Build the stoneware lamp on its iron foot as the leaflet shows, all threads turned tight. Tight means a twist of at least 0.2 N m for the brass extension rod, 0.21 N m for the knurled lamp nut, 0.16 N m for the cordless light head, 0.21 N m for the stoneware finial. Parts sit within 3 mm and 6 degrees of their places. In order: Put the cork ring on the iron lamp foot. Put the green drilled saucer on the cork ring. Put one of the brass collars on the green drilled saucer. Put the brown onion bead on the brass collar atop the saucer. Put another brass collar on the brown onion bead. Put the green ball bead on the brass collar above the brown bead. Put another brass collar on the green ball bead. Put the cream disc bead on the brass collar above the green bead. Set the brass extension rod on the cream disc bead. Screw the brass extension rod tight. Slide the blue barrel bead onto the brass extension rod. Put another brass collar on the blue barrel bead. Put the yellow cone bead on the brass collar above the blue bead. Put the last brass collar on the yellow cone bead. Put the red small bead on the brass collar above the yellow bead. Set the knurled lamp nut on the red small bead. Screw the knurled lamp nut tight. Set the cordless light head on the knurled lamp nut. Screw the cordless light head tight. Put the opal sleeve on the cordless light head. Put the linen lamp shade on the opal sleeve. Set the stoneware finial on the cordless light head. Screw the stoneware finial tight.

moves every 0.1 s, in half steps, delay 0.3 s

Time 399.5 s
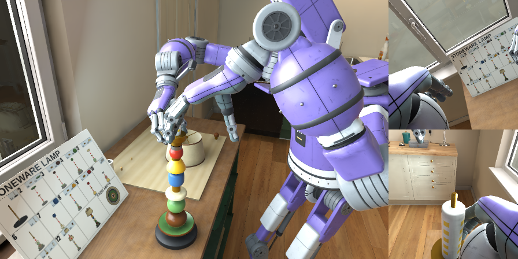C527 R493591420542587475448501415059t515510624i524583625m506584625r490540566e506556525 L509563366499600500600501491096t515512623i521394624m504394625r487393622e579569342

R503502490502414501500
R502500492502422501500e521470356
R503498495502442501500e529470386
R501498498503472504500
hold
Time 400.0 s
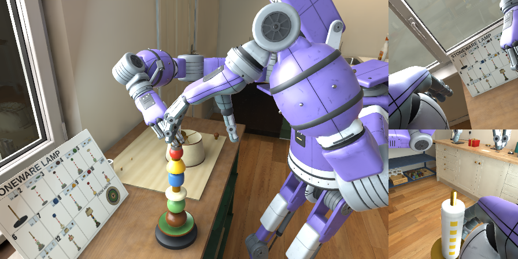C527 R493592420548587515531499405059t515510624i524583625m506584625r490541566e503563493 L509563366500600500600500491096t515512623i521394624m504394625r487393622e578570342

R498500503
hold
hold
Rt500503500i500497500m500497500
R500500500500502500500t500506500i500495500m500495500
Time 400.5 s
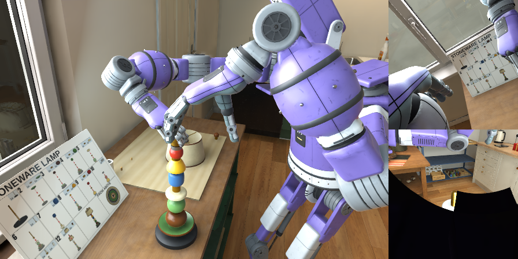C527 R493591420542587527554500416059t515510624i524583625m506584626r490541566e507559478 L509563366500600500600500491096t515512623i521394624m504394625r487393622e579570342

R499500502500504500500i500495500m500495500
R499502502500504500500t500505500i500495500m500495500
R500500500500508500500t500499500i499500500m500499500
R499500502500520500500t500505500i499498500m500497499
R497502505500546500500t501511499i499495500m500495499r500500497
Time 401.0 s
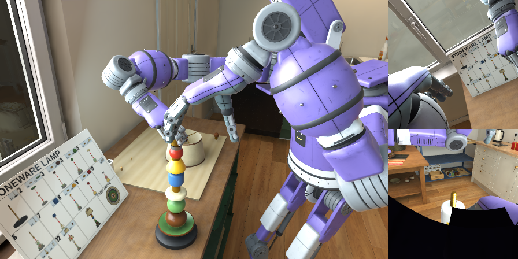C527 R493591420542587527553500415051t515514624i524579625m506580626r490541566e506559479 L509563366499600500600501491096t515512623i521394624m504394625r487393622e579570342

R498502508500570500500t501516498i500493499m500494498e480512631
R500500509498588499500r500500497e492504651
R500500509498596499500t501515498i499492499m499492498r500500497e507494648
R502500508498596499500t502515498i499492499e519480627
R503500506498588499500r500500497e523460598
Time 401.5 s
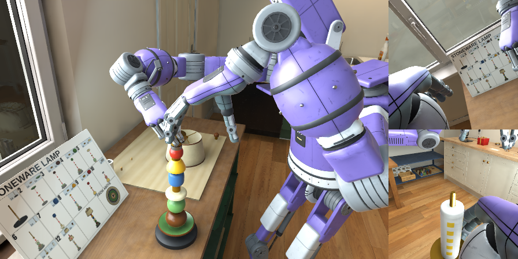C527 R493591420548587512523501403048t515515624i524578625m507578625r490541563e502561497 L509563366499600500600501491096t515512623i521394624m504394625r487393622e578570342

R503502506497580501500r500501497
R504502505497574501500
R505500503498566499500r500501498e518442521
R505500503501564498500
R506502501501568498500m501493499r500501498e505460487
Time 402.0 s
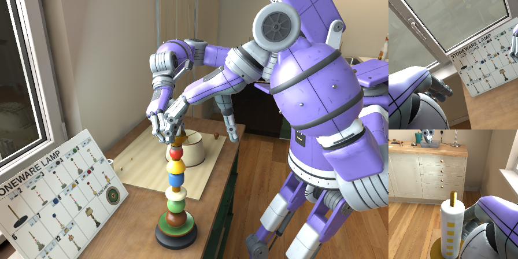C527 R493592421540587472443500418047t515515624i524577625m506578625r490541559e506553527 L509563366500600500600500491096t515512623i521394624m504394625r487393622e579570342

R507502499500572500500
R507500499500578500500
R508500498500586500500e487472417
R509500496502598501500
R507500495502604501500e494474359
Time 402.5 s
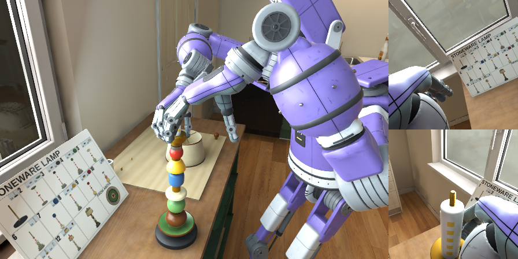C527 R493592421516587453405500469047t515515624i524578625m506578625r490543556e509542527 L509563366500600500600500491096t515512623i521394624m504394625r487393622e578570342

R506500494502592501500e504482369
R503500495502554501500
R501500498502518501500
R498500499502504501500
Rt504515498
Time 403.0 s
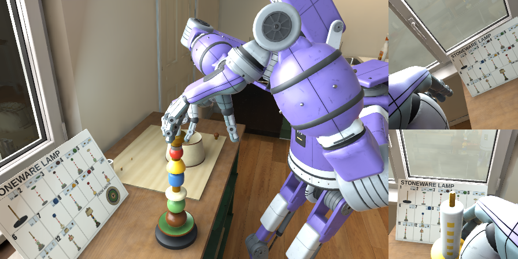C527 R494591421474586456415501552047t514515624i524577625m506578625r490543556e507535498 L509563366499600500600501491096t515512623i521394624m504394625r487393622e578570342

Rt503511499i499495499m500495499
Rt501503500i500498500m500498500
R498500499500496500500t500499500i500501500m500501500
R498500499500490500500t500499500i500501500m500501500
R498500499502480501500t500498500i500502500m500502500
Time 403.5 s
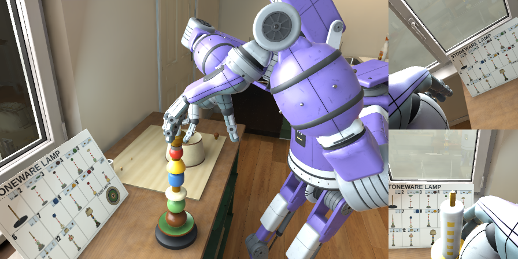C527 R494591421470586459419500559048t514515624i523578625m506578625r490543556e508535494 L509563366499600500600501491096t515512623i521394624m504394625r487393622e578570342

R495502502503446499500t500498500i500503500m500502500
R492502502501414498500t500496500i500504500m500504500e497518620
R492500507500400500500t500497500
R493498505500398500500t501498500m500502500r500498505e513532620
R493500501500410500500t501500500r500497506e516520582
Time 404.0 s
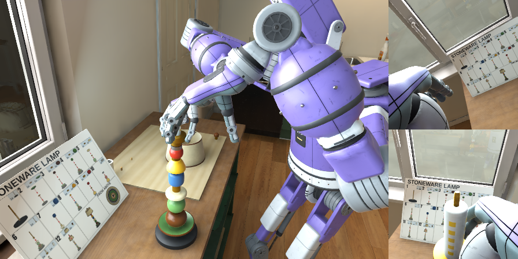C527 R494592420484587453405500532054t514512624i524581625m506581626r490543556e507536503 L509563366499600500600501491096t515512623i521394624m504394625r487393622e578570342

R493498496498424499500r500498507e514504549
R493498496498430499500m500499500r500500505e508504527
R492498498498436499500r500500504
R492496498497438501500
R494498494497438501500r500500501e479572484
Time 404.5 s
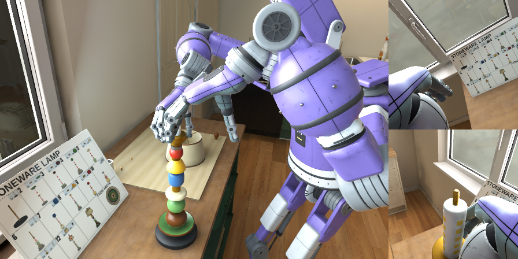C527 R494592421524587457412501452059t515510624i524583625m506584625r490540563e509541528 L509563366499600500600501491096t515512623i521394624m504394625r487393622e579570342

R495500493500426500500e472596459
R497502494500414500500e472580427
R498500492498404499500
R500500491500400500500
R503500490500404500500
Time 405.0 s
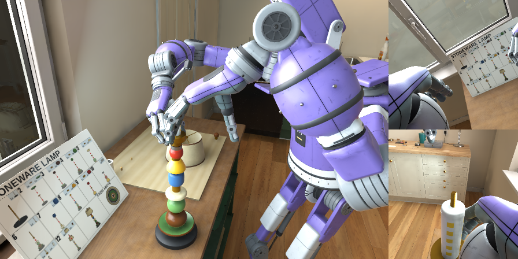C527 R493592420545587480459501409058t515510624i524583625m506583626r490540566e506555524 L509563366499600500600501491096t515512623i521394624m504394625r487393622e579570342

R502500492502418501500e510482359
R503500495501428503500e521472363
R502498497501452503500
hold
R499500502503496502500
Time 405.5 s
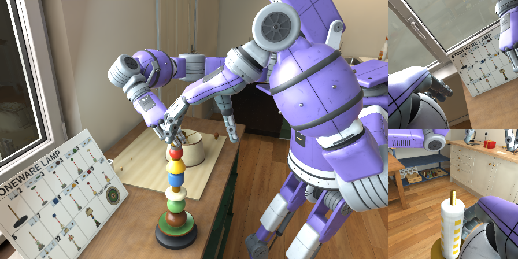C527 R493592420546586520541499409058t515510624i524583625m506583626r490540566e503561491 L509563366500600500600500491096t515512623i521394624m504394625r487393622e578570342

hold
hold
Rt500502500i500498500m500498500
R500500500501502503500t500505500i500495500m500495500
R500500500499504502500i500495500m500495500
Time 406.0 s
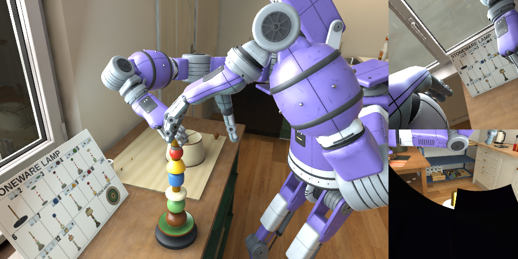C527 R493591420542587527555499416058t515510624i524583625m506583626r490540566e507559478 L509563366500600500600500491096t515512623i521394624m504394625r487393622e579570342

R499500502500506500500t500505500i500495500m500495500
R497500501500510500500t500499500i500495500m500499500
R497500501500518500500t501502500i500499500m500498499
R498502503500544500500t501508499i499497499m500496498r500500498
R498502508500570500500t502515498i499495499m500494498r500500497e482508632
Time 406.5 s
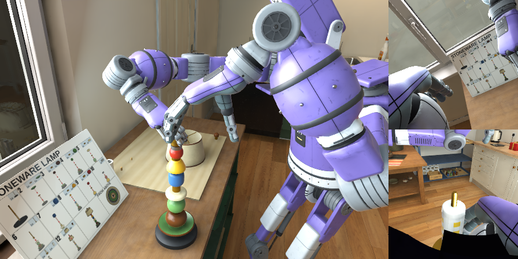C527 R493591420543587526551500414050t514514624i524578625m506579626r490540566e506559480 L509563366499600500600501491096t515512623i521394624m504394625r487393622e579570342

R499500511498588499500t502516498i499494499m500494499r500500497e492500651
R500500509498598499500i500493499m500493499r500500497e507490648
R502500508498596499500m500492499r500500497e517476626
R503500506498584499500r500500497
R504500505498576499500r500500497e525444566
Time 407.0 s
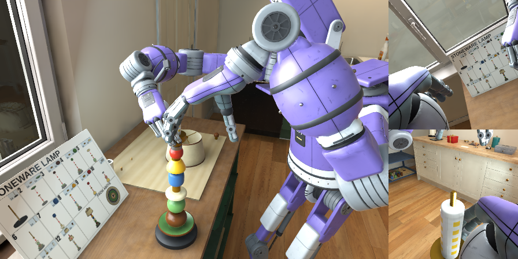C527 R493592420549587499497501400048t515515624i524578625m506578625r490540563e502560505 L509563366500600500600500491096t515512623i521394624m504394625r487393622e579569342

R504500505498572499500
R507500504498564499500t501515498r500501498
R508500502500560500500e511464509
R508502502500566500500e501488494
R506502501500574500500t503514498r500501499e493494476
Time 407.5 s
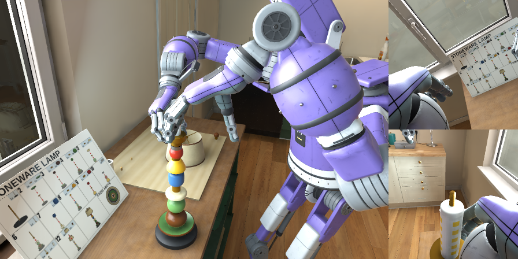C527 R493592421535587465429500429048t515515624i524577625m507577625r490540558e508548528 L509563366499600500600501491096t515512623i521394624m504394625r487393622e579570342

R507500499500580500500
R508500498500588500500e485474416
R509500496502598501500i499492499r499501499
R507500495502602501500e493472361
R507500492502594501500e503482362
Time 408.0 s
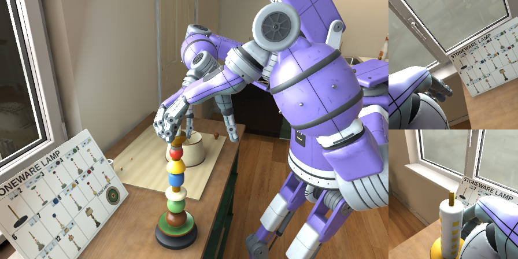C527 R493592421506586450401501489048t514515624i524578625m507578625r490542557e508543525 L509563366500600500600500491096t515512623i521394624m504394625r487393622e579570342

R506498494501560503500e507490410
hold
R499500497502504501500
hold
Rt503511499i499495500m500494499
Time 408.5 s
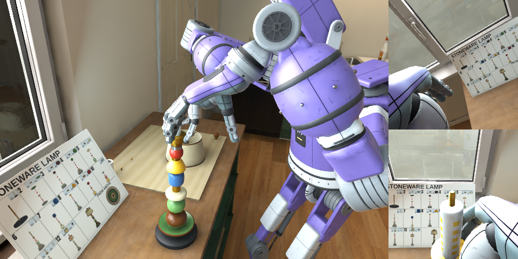C527 R494592421470586459419500558048t513515624i524577625m506578625r489543556e507537496 L509563366500600500600500491096t515512623i521394624m504394625r487393622e578570342

R498500499501498498500t501504500i500498500m500498500
R498500499501496498500t500499500i500501500m500501500
R497500496500492500500t500499500m500501500
R497500498500482500500t500498500i500502500m500502500
R495500502503444499500t500498500i500502500m500502500
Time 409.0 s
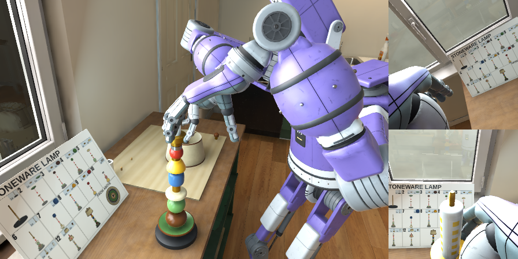C527 R494592421471586459419500558049t514514624i524578625m506578626r489543556e507537495 L509563366499600500600501491096t515512623i521394624m504394625r487393622e578570342

R491500504503406499500t500495500i500506500m500506500r500499502e499520630
R492500507500392500500t501496500r500499505e509528640
R494500503498394499500r501499505e516530619
R494502499498410499500m500501500r501499506e516518578
R492498498497424501500r500499505
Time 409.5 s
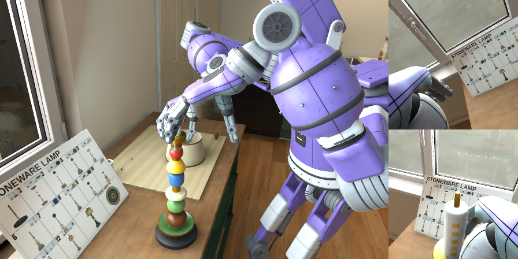C527 R493592420495587451401500511058t514510624i524583625m506584626r489542557e506539510 L509563366499600500600501491096t515512623i521394624m504394625r487393622e579570342

R492498498499434502500r500499504
R492496498500438500500
R493498496498436499500e486550492
R494500494498436499500e479576479
R496502495500434500500e478568461
